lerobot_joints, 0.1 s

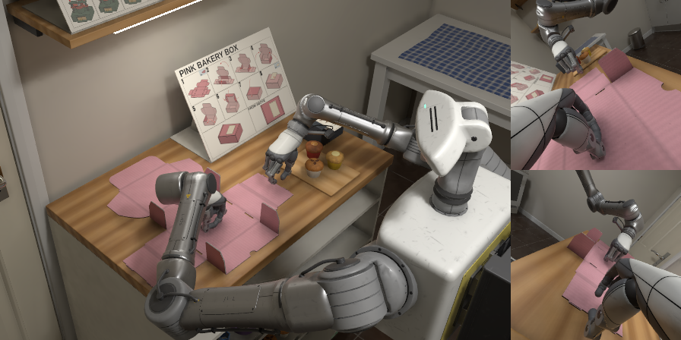R joints 38 47 -26 93 99 -78 -56, 627 -230 886, 0 19 -98, 1 98 19, 12, tips 16 31 122, 18 71 124, 7 47 80, -11 44 71. L joints 52 31 -47 91 80 -69 -34, 644 22 864, 0 -5 -100, -3 100 -5, 0, tips 19 -44 120, 21 -53 121, 7 -47 71, -11 -45 63. Torso joints 723. Base. Camera -237 875 2040, 51 -59 -62, -74 -67 3
{"right_j1.pos": 38.3, "right_j2.pos": 47.4, "right_j3.pos": -26.1, "right_j4.pos": 92.5, "right_j5.pos": 99.2, "right_j6.pos": -78.5, "right_j7.pos": -56.1, "right_grip.pos": 11, "right_thumb_x.pos": 16.4, "right_thumb_y.pos": 31.0, "right_thumb_z.pos": 122.2, "right_index_x.pos": 17.7, "right_index_y.pos": 71.3, "right_index_z.pos": 123.9, "right_middle_x.pos": 6.9, "right_middle_y.pos": 46.9, "right_middle_z.pos": 80.4, "right_ring_x.pos": -10.9, "right_ring_y.pos": 43.5, "right_ring_z.pos": 71.3, "left_j1.pos": 51.7, "left_j2.pos": 30.9, "left_j3.pos": -46.6, "left_j4.pos": 91.2, "left_j5.pos": 80.4, "left_j6.pos": -68.7, "left_j7.pos": -34.2, "left_grip.pos": 0, "left_thumb_x.pos": 18.8, "left_thumb_y.pos": -43.9, "left_thumb_z.pos": 120.2, "left_index_x.pos": 20.6, "left_index_y.pos": -53.0, "left_index_z.pos": 120.8, "left_middle_x.pos": 7.1, "left_middle_y.pos": -46.9, "left_middle_z.pos": 70.8, "left_ring_x.pos": -11.0, "left_ring_y.pos": -44.7, "left_ring_z.pos": 62.6, "t1.pos": 722.6, "forward.pos": 0.0, "left.pos": 0.0, "turn_left.pos": 0.0}

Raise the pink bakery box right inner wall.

{"right_j1.pos": 38.1, "right_j2.pos": 46.2, "right_j3.pos": -27.5, "right_j4.pos": 91.7, "right_j5.pos": 97.4, "right_j6.pos": -77.8, "right_j7.pos": -56.4, "right_grip.pos": 12, "right_thumb_x.pos": 16.3, "right_thumb_y.pos": 30.3, "right_thumb_z.pos": 121.9, "right_index_x.pos": 17.4, "right_index_y.pos": 71.2, "right_index_z.pos": 123.6, "right_middle_x.pos": 6.8, "right_middle_y.pos": 47.0, "right_middle_z.pos": 81.1, "right_ring_x.pos": -10.6, "right_ring_y.pos": 43.5, "right_ring_z.pos": 71.9, "left_j1.pos": 50.9, "left_j2.pos": 30.6, "left_j3.pos": -46.9, "left_j4.pos": 90.4, "left_j5.pos": 80.3, "left_j6.pos": -68.0, "left_j7.pos": -35.3, "left_grip.pos": 0, "left_thumb_x.pos": 21.6, "left_thumb_y.pos": -69.8, "left_thumb_z.pos": 108.4, "left_index_x.pos": 25.1, "left_index_y.pos": -30.9, "left_index_z.pos": 105.9, "left_middle_x.pos": 7.1, "left_middle_y.pos": -47.4, "left_middle_z.pos": 68.6, "left_ring_x.pos": -11.0, "left_ring_y.pos": -45.6, "left_ring_z.pos": 60.6, "t1.pos": 721.7, "forward.pos": 0.0, "left.pos": 0.0, "turn_left.pos": 0.0}
